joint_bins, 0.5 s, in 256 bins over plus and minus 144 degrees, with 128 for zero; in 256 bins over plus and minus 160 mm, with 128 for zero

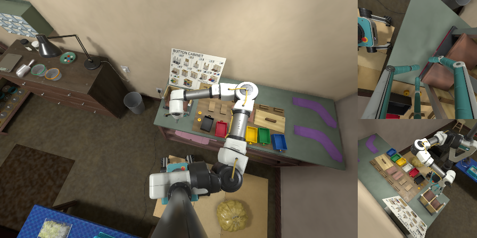R joints 104 28 -110 112 -99 76 -72, 474 -47 66, 19 -8 -98, 90 -39 21, 44, tips 0 1 197, 37 21 199, -36 21 200. Torso joints 331. Base. Camera 97 -10 1031, 35 -3 -94, -9 -100 0

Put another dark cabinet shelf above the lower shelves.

128 129 128 127 128 128 126 61 128 128 128 128 128 128 128 128 128 128 128 128 128
